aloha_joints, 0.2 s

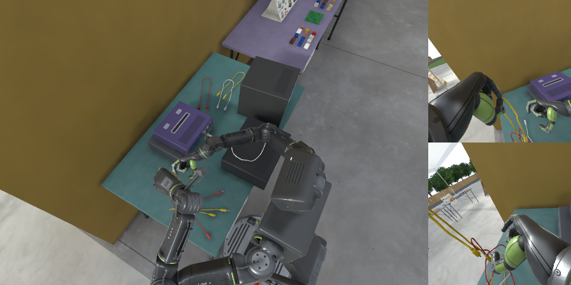R joints 49 34 -54 104 66 -40 64, 501 37 266, -17 85 -50, 98 19 0, 34, tips 15 13 109, 16 80 110, 6 44 74, -10 40 66, -21 40 60. L joints 83 44 -43 124 60 -93 72, 474 122 488, 30 -36 -88, -95 -4 -31, 0, tips 17 -39 107, 19 -51 109, 7 -45 63, -10 -44 56, -22 -42 50. Torso joints 454. Base. Camera 126 371 1391, 26 -44 -86, -86 -51 0
[1.456, 0.761, -0.746, 2.163, 1.048, -1.628, 1.258, 0.00, 0.017, -0.039, 0.107, 0.019, -0.051, 0.109, 0.007, -0.045, 0.063, -0.010, -0.044, 0.056, -0.022, -0.042, 0.050, 0.857, 0.585, -0.949, 1.817, 1.145, -0.695, 1.120, 0.35, 0.015, 0.013, 0.109, 0.016, 0.080, 0.110, 0.006, 0.044, 0.074, -0.010, 0.040, 0.066, -0.021, 0.040, 0.060, 0.454, 0.000, 0.000, 0.000]

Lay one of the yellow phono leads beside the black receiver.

[1.456, 0.760, -0.746, 2.163, 1.048, -1.628, 1.257, 0.00, 0.021, -0.059, 0.094, 0.024, -0.031, 0.093, 0.007, -0.045, 0.063, -0.010, -0.044, 0.056, -0.022, -0.042, 0.050, 0.857, 0.585, -0.949, 1.817, 1.145, -0.695, 1.120, 0.35, 0.015, 0.014, 0.109, 0.016, 0.080, 0.110, 0.007, 0.044, 0.075, -0.009, 0.040, 0.066, -0.021, 0.040, 0.060, 0.454, 0.000, 0.000, 0.000]
